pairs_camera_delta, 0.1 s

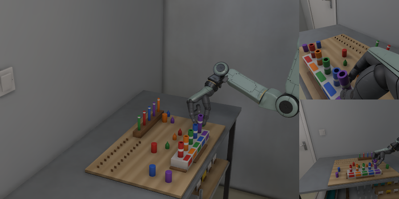R 221 98 1781, 5 99 -14, -100 4 -8, 8, tips 20 37 149, 21 73 151, 8 54 76, -14 51 67. Base. Camera 899, 0 -92 -39

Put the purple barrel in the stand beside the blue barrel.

position x=+1 y=+4 z=-1 grip=-8 thumb thumb_x=+1 thumb_y=+13 thumb_z=-4 index index_x=+3 index_y=-14 index_z=-4 middle middle_x=+0 middle_y=-1 middle_z=+1 ring ring_x=+0 ring_y=+0 ring_z=+0 | base forward=+0 left=+0 turn_left=+0.0
